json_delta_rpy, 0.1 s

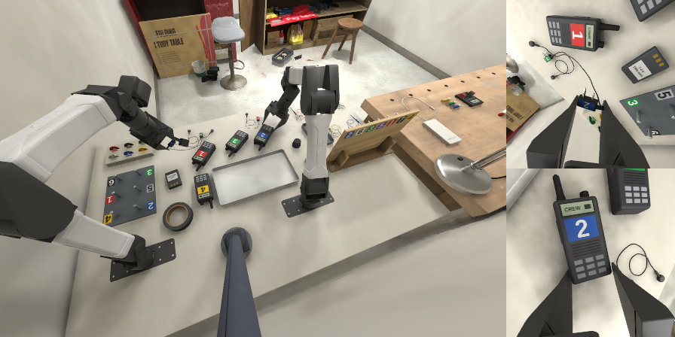R 447 -290 839, 1 46 -89, 68 65 35, 59. L 380 130 949, 39 -3 -92, -60 75 -27, 36. Camera -95 -22 1430, 49 -17 -85, -33 -94 0

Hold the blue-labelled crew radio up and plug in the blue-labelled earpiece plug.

{"right": {"position": {"x": -1.0, "y": 4.7, "z": 13.6}, "rotation": {"roll": -0.6, "pitch": -1.3, "yaw": -0.8}, "grip": 0.66}, "left": {"grip": 0.34}}
